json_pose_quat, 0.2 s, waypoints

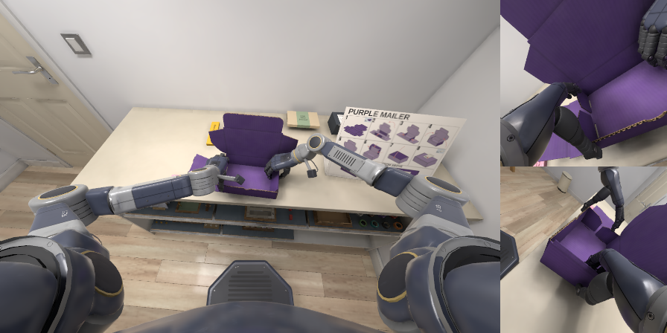R 502 -115 29, 0 6 -100, 7 100 6, 24, tips 16 33 122, 21 72 126, 4 72 125, -13 70 122, -27 69 109. L 490 109 67, 17 -1 -99, -98 7 -17, 96, tips 15 20 119, 21 -113 120, 4 -114 121, -12 -114 118, -28 -111 97. Base. Head 0 54. Camera 104 1 653, 59 0 -81, 0 -100 0
{"right": {"position": [0.502, -0.115, 0.029], "rotation": [0.001, 0.034, 0.999, 0.029], "gripper": 0.024, "thumb": [0.016, 0.033, 0.122], "index": [0.021, 0.072, 0.126], "middle": [0.004, 0.072, 0.125], "ring": [-0.013, 0.070, 0.122], "little": [-0.027, 0.069, 0.109]}, "left": {"position": [0.490, 0.109, 0.067], "rotation": [0.057, -0.678, 0.730, -0.062], "gripper": 0.096, "thumb": [0.015, 0.020, 0.119], "index": [0.021, -0.113, 0.120], "middle": [0.004, -0.114, 0.121], "ring": [-0.012, -0.114, 0.118], "little": [-0.028, -0.111, 0.097]}, "base": [0.000, 0.000, 0.000], "head": [0.000, 0.941]}

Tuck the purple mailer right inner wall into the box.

{"right": {"position": [0.503, -0.118, 0.027], "rotation": [0.000, 0.034, 0.999, 0.027], "gripper": 0.007, "thumb": [0.017, 0.043, 0.120], "index": [0.021, 0.060, 0.123], "middle": [0.004, 0.065, 0.124], "ring": [-0.013, 0.068, 0.121], "little": [-0.027, 0.067, 0.109]}, "left": {"position": [0.488, 0.110, 0.057], "rotation": [0.041, -0.680, 0.731, -0.045], "middle": [0.005, -0.103, 0.124], "ring": [-0.012, -0.114, 0.117]}, "head": [0.001, 0.939]}
